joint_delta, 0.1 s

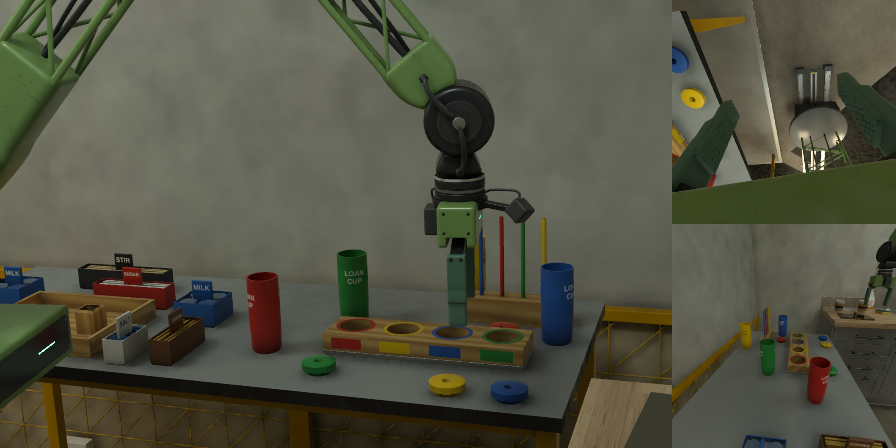R joints -7 36 106 0 38 7, 815 88 245, 0 0 -100, 0 -100 0, 104. Torso joints 727. Base. Camera 947 -1197 675, -22 95 -24, 98 21 -5

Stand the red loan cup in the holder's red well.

R500499501500499500500 B485502561
